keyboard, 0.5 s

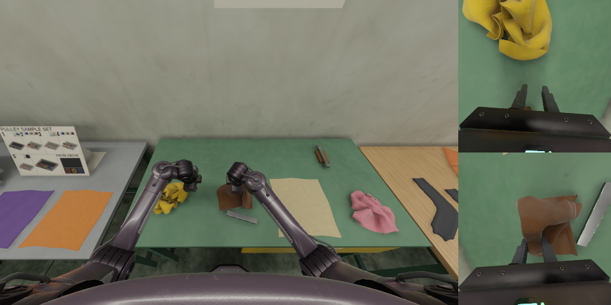R 33 680 377, 0 96 29, -1 29 -96, 27. L -170 690 388, 1 97 26, 2 -26 97, 30. Base. Head 0 49. Camera 1653, 0 75 66, 100 0 0

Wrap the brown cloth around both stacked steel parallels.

R> a2 f37 w52 k9 x6
